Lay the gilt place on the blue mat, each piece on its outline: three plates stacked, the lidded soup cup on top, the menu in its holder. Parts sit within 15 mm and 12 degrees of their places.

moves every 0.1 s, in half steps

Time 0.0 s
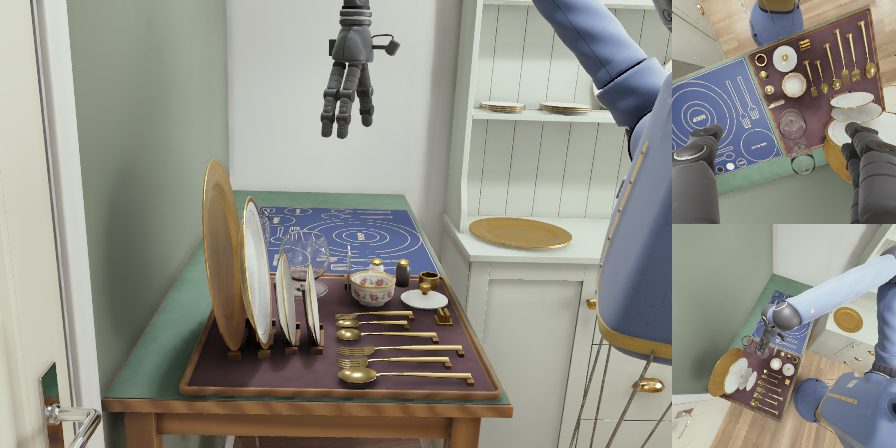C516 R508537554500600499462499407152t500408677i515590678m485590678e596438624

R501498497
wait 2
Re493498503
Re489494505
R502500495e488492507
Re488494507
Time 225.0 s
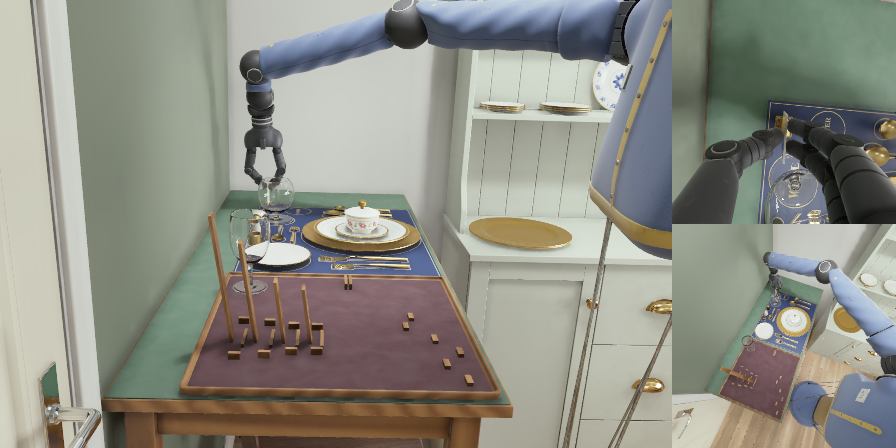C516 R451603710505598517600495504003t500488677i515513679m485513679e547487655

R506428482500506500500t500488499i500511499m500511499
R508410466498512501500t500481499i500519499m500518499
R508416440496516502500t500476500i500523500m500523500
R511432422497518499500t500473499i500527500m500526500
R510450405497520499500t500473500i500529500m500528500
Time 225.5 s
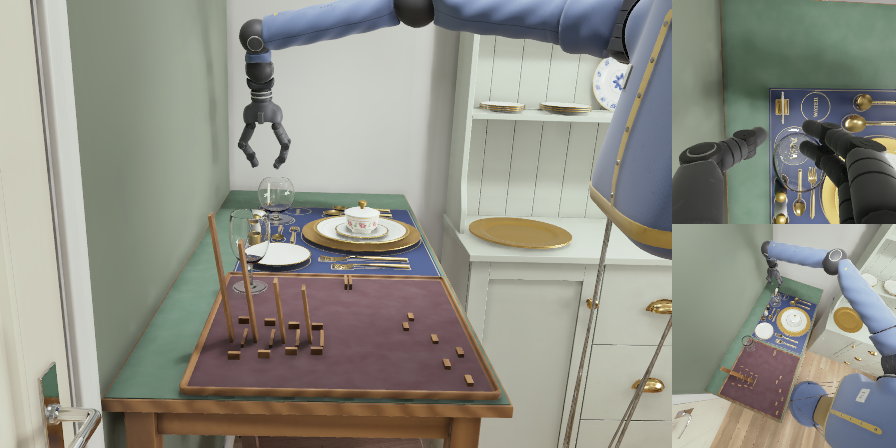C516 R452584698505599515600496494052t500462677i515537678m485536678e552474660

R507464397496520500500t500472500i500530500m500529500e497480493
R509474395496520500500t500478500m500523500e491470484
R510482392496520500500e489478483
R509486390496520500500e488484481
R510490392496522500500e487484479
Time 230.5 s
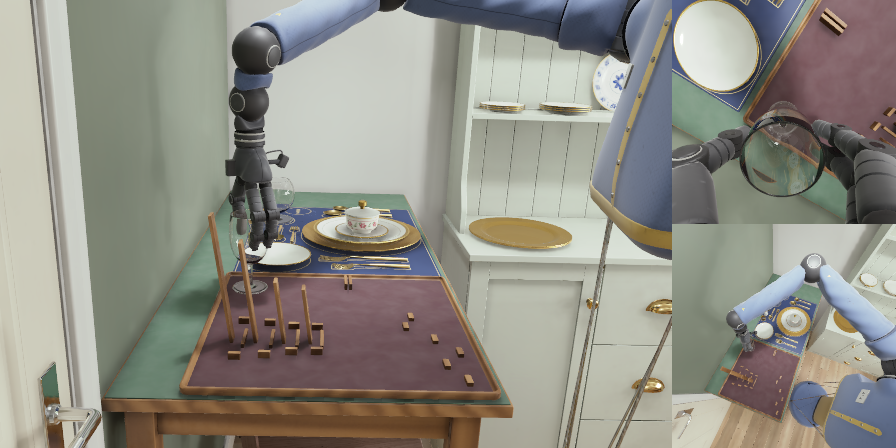C516 R458595554500600500551500414076t500447677i515545678m485546678e529468625

Rt500499500m500499500
Rt500504500i500497500m500498500
Rt500510499i500494499m500496499
Rt500513499i500492499m500493499
Rt500511499
Rt500511499i500491499m500492499
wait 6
R501482497
R501468497
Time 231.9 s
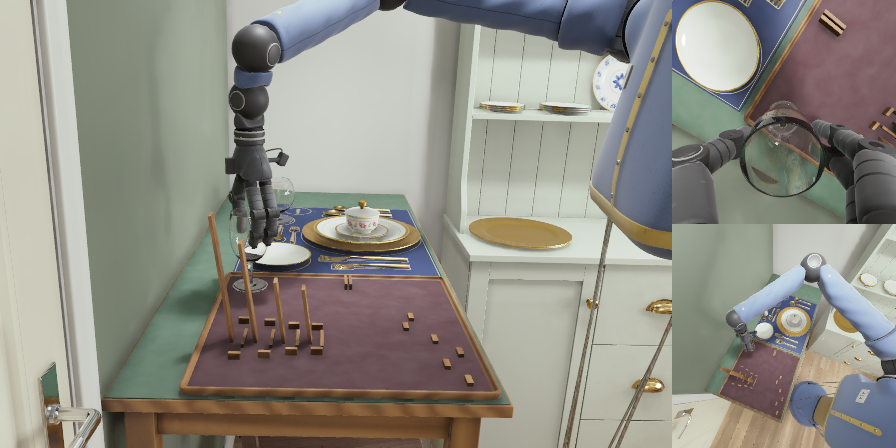C516 R458593554500600500551500414074t500449677i515545678m485546678e529467626

R503454497
R503446497
R503452497
R501464497
R501480497
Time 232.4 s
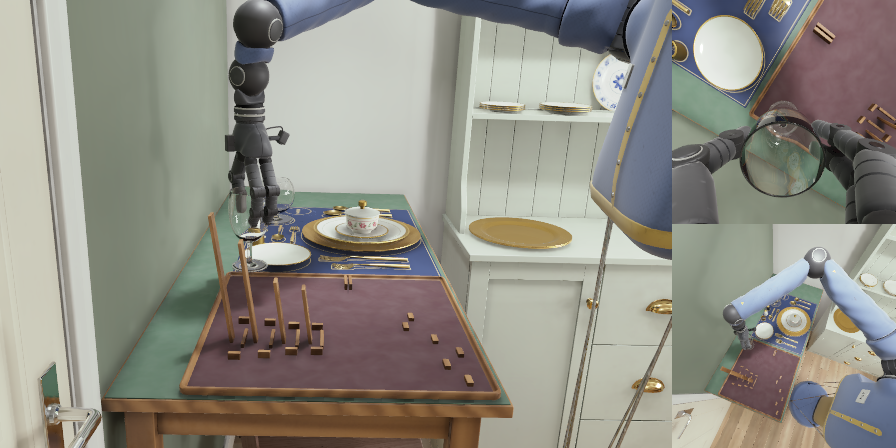C516 R458582554500600500551500414074t500449677i515545678m485546678e531461626

hold
hold
hold
hold
R505490517
R507484543e516492528
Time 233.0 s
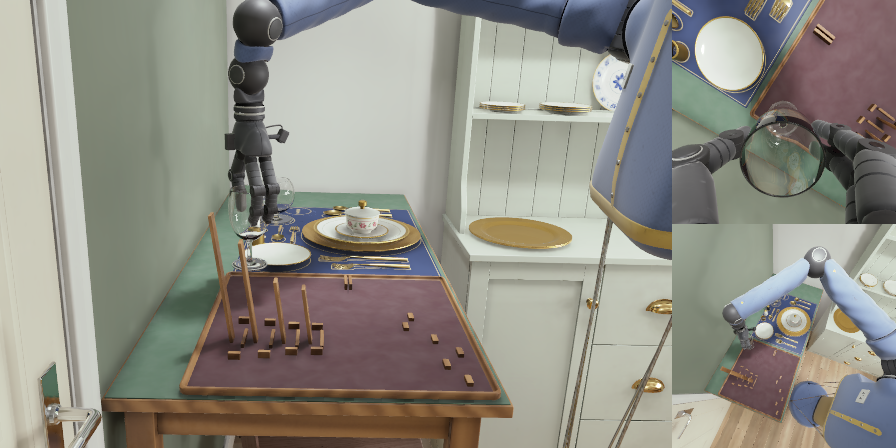C516 R458582555500600500551500414074t500449677i515545678m485546678e532460628

R510476572e528488547
R511470591e537484558
R510468604e544484564
R511470601e545486562
R511470599e543488556
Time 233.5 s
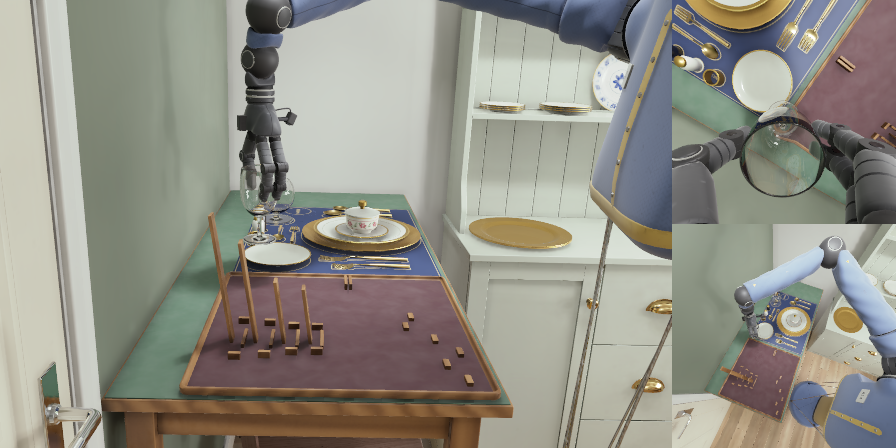C516 R461575580500600500551500414074t500449677i515545678m485546678e543455644

R511468601e544490555
R511468601e546490553
R511468601e543490547
R512468603e544488544
R511468601
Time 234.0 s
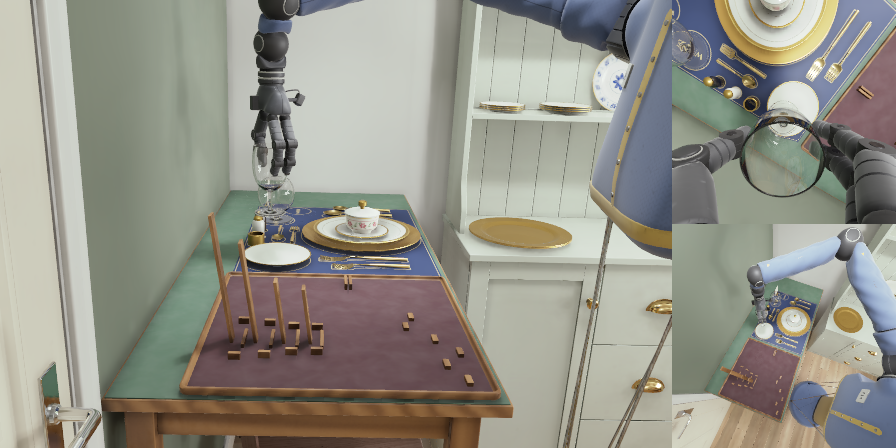C516 R464568609500600500551500414074t500449677i515545678m485546678e557451658

R511468599
R511468599
R511470599e536494530
R511468601e535492527
R511466601e531494524
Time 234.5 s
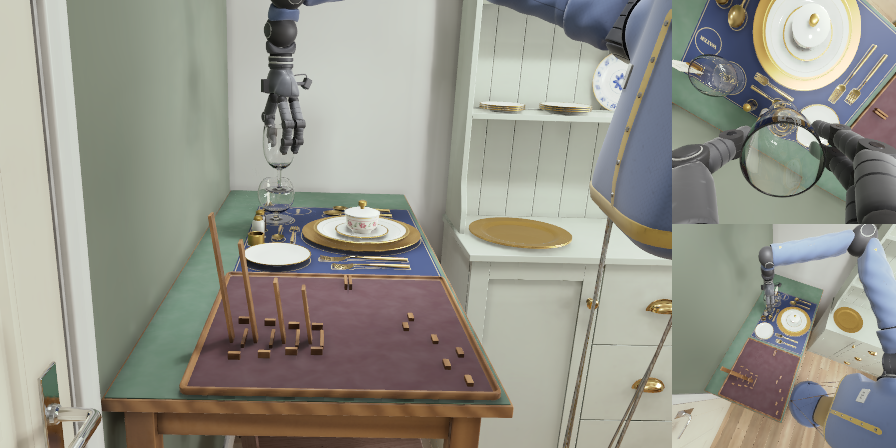C516 R467560637500600500551500414074t500449677i515545678m485546678e569449668

R511468601e529496523
R511468599e525498518
R511468601e521498515
R511470601e518500512
R510470602e515498509
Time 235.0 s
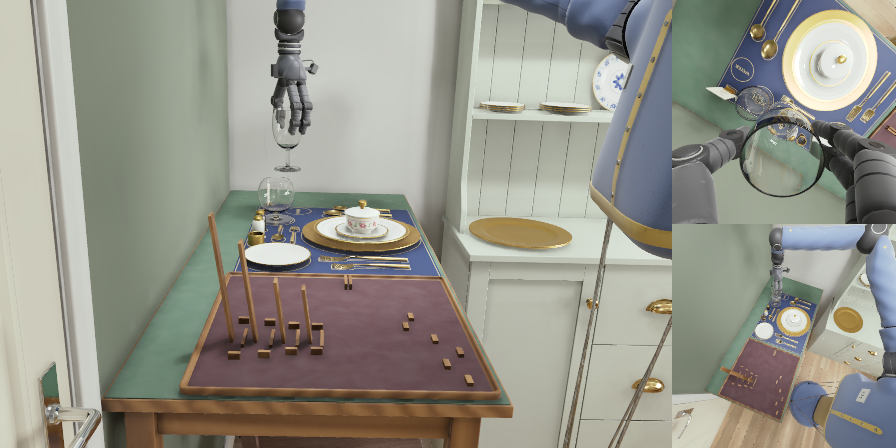C516 R471553666500600500551500414074t500449677i515545678m485546678e578447674

R512476603e508504508
R512486603e502508506
R511502601e495518504
R510520598e490526502
R511544589e484536502
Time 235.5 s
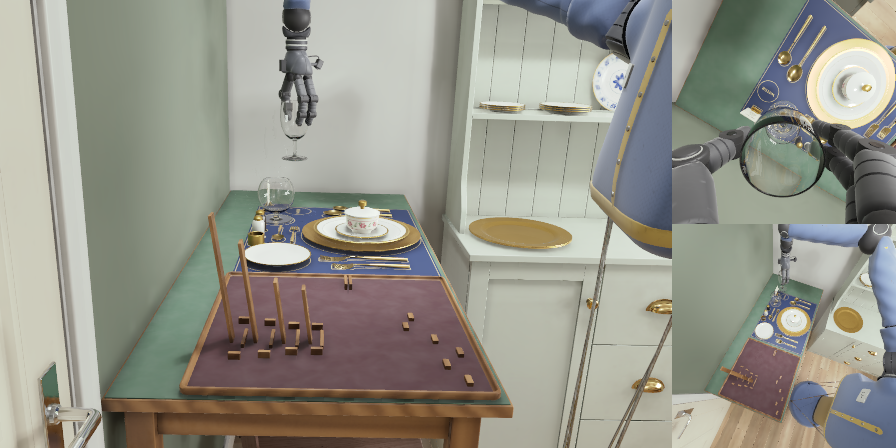C516 R474553695500600500551500414074t500449677i515545678m485546678e581449677

R510566576e480548504
R508584555e481556506
R506594536501500502500e481562506
R505600517e480564504
R505602507e480572504
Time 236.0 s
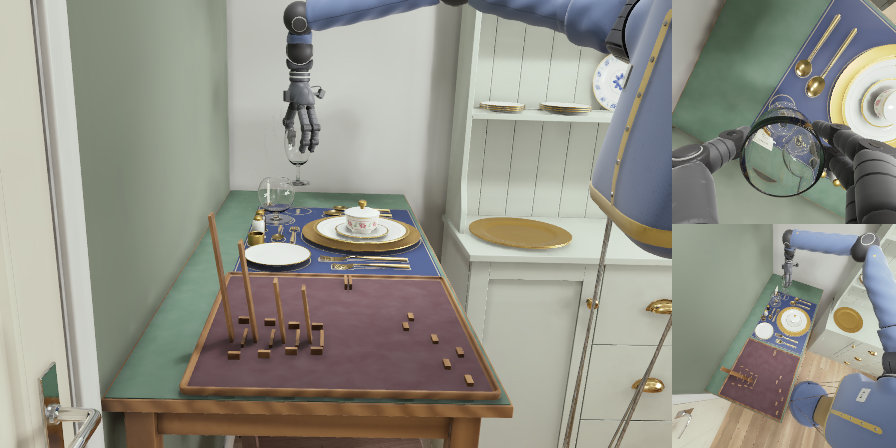C516 R475576709500600499551499414074t500449677i515545678m485546678e578462679

R504590498e483576505
R504574494
R504550494
R503526497
R502508495
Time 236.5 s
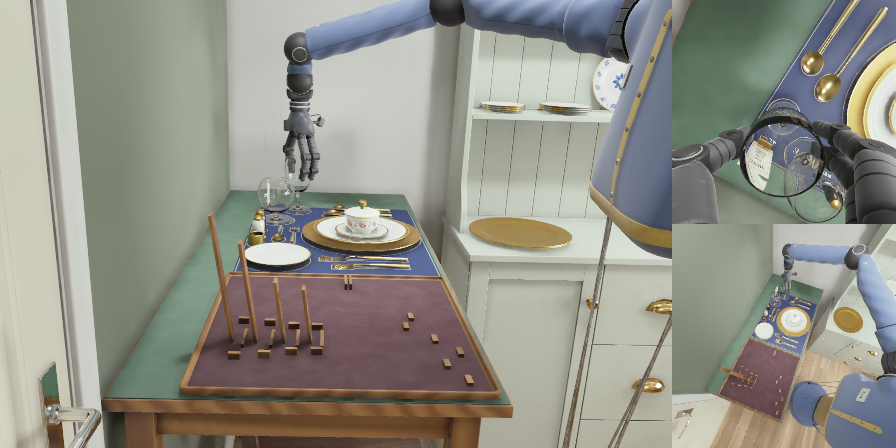C516 R475595710500600500551500414074t500449677i515545678m485546678e577473681

hold
hold
hold
hold
Rt500507499i500494499m500495499
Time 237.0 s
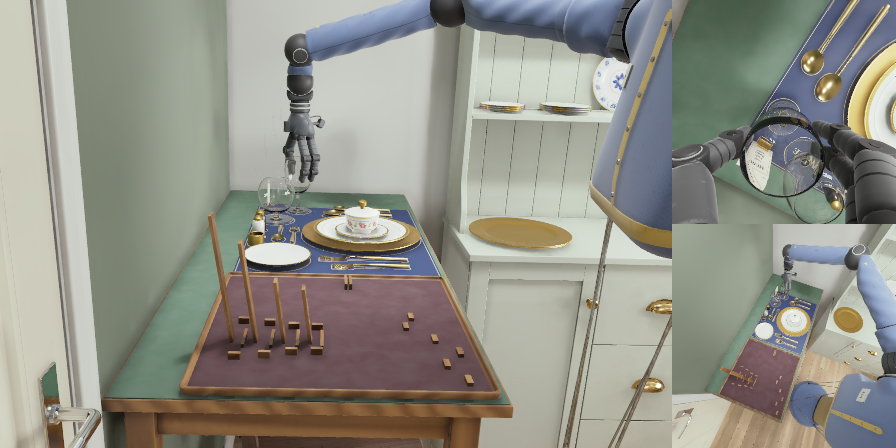C516 R475595710500600500551500414074t500449677i515545678m485546678e577474681

R503496497500502500500t500502500i500499500m500499500
R503494497t500499500i500501500m500501500
R503490497t500498500i500502500m500502500
R503472497t500496500i500503500m500504500
R503450497500498500500t500495500i500507500m500507500
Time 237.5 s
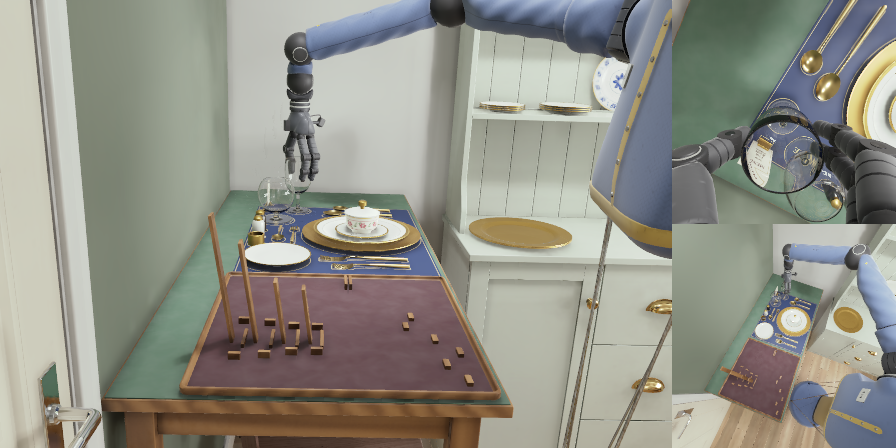C516 R475593710500600500551500414079t500446677i515547678m485548678e577473681

R503428497t500487500i500517500m500514500
R503412497t500491500i500514500
R503396497t500495500i500509500
R503388497e491452482
R505388487t500501500e490448480
